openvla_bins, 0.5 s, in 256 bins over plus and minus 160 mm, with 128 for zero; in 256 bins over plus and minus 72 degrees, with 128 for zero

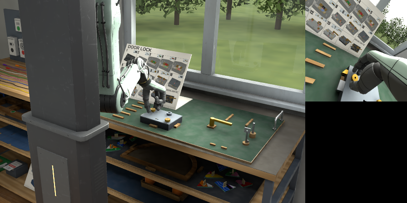R 1 30 1732, -1 93 36, 73 -24 64, 30, tips 19 31 149, 30 81 150, 8 81 150, -13 48 79. Base. Camera 735, 1 -93 -37

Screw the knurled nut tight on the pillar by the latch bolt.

128 128 128 129 80 109 67 128 128 128 128 128 128 128 128 128 128 128 128 128 128 128
